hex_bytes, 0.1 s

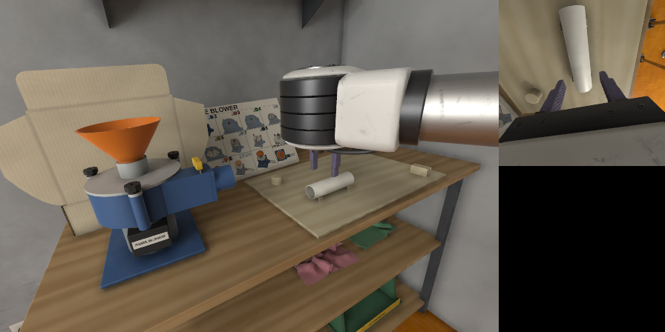R 197 269 619, 0 100 -1, 55 -1 -84, 64. Base. Camera 362, -3 36 93, 100 9 0

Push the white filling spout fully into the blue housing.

8257FA80B7FF7FF84C6B8800800800
